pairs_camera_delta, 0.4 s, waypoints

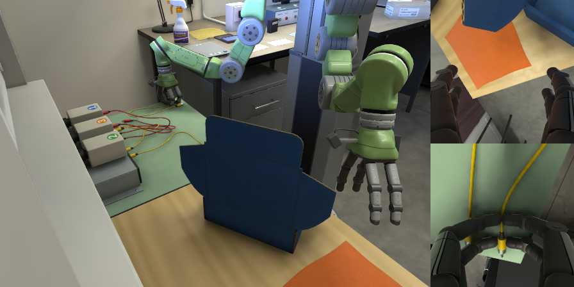R -201 -177 1395, 9 87 49, -70 -29 65, 0, tips 18 -8 131, 18 8 130, -18 12 129, -18 -14 131. L 301 113 619, -2 97 24, -2 -24 97, 126, tips 18 74 147, 18 -74 147, -18 -74 147, -18 74 147. Base. Camera 619, -2 -83 -55

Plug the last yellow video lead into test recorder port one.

R: position x=+1 y=+3 z=+1 rotation rx=-0.2 ry=+0.1 rz=-0.2 thumb thumb_x=+0 thumb_y=+6 thumb_z=-3 index index_x=+0 index_y=-7 index_z=-3 middle middle_x=+0 middle_y=-4 middle_z=-2 ring ring_x=+0 ring_y=+7 ring_z=-3 | L: position x=+0 y=+0 z=+0 | base forward=+0 left=+0 turn_left=+0.0
